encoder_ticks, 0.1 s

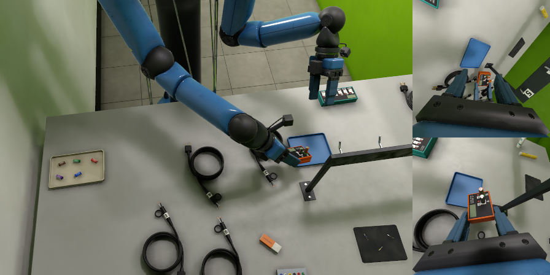R joints -42 31 66 32 -66 100, 490 299 91, 5 69 -72, 88 31 35, 54. L joints 61 -12 137 37 -103 -117, 340 415 161, 64 -5 -77, 73 33 59, 60. Torso joints 699. Base. Camera 907 10 991, -48 5 -87, 9 100 1
1569,2400,2799,2409,1298,3190,54,2741,1909,3610,2467,879,715,60,699,0,0,2048

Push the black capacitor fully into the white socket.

1512,2386,2742,2456,1453,3395,45,2830,1918,3588,2481,890,699,60,699,0,0,2048
